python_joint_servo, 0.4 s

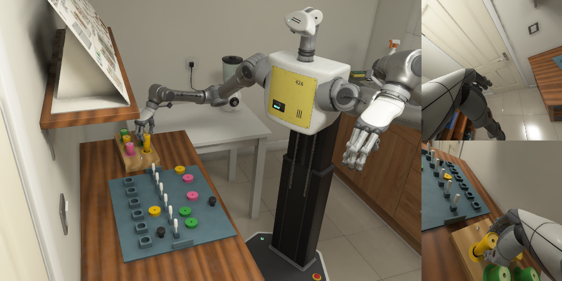R joints -15 47 23 112 59 -70 -10, 439 -601 991, 1 1 -100, 99 12 1, 32, tips 15 27 134, 26 76 135, 6 75 135, -11 47 60. L joints 29 93 12 117 91 -93 36, 510 483 1426, 0 0 -100, -100 0 0, 104, tips 9 10 133, 25 -112 135, 7 -113 135, -11 -113 131. Torso joints 880. Base. Camera 1328 794 1901, -60 -63 -49, -73 68 2
right.servo_j([-0.254, 0.822, 0.408, 1.955, 1.027, -1.229, -0.170])
right.gripper.move(0.032)
right.move_thumb(0.015, 0.027, 0.134)
right.move_index(0.026, 0.076, 0.135)
right.move_middle(0.006, 0.075, 0.135)
right.move_ring(-0.011, 0.047, 0.060)
left.servo_j([0.513, 1.621, 0.208, 2.046, 1.590, -1.626, 0.623])
left.gripper.move(0.104)
left.move_thumb(0.009, 0.010, 0.133)
left.move_index(0.025, -0.112, 0.135)
left.move_middle(0.007, -0.113, 0.135)
left.move_ring(-0.011, -0.113, 0.131)
torso.move(0.880)
base.move(0.000, 0.000, 0.000)

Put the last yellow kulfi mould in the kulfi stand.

right.servo_j([-0.254, 0.786, 0.369, 1.906, 0.997, -1.175, -0.212])
right.gripper.move(0.017)
right.move_thumb(0.016, 0.048, 0.128)
right.move_index(0.025, 0.064, 0.132)
right.move_middle(0.007, 0.067, 0.133)
left.servo_j([0.512, 1.621, 0.209, 2.047, 1.590, -1.626, 0.622])
